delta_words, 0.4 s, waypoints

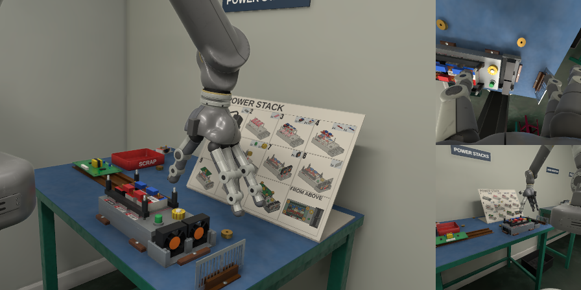R -15 261 693, -8 100 3, 77 8 -63, 152, tips 0 -89 177, 30 121 160, 0 89 179, -30 114 166. Base. Camera 391, 1 24 97, 100 -6 0

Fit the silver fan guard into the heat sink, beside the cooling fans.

R right 2 near 2 ccw 2 close 12t500504500i500504497m500492501r500511491 B500500500
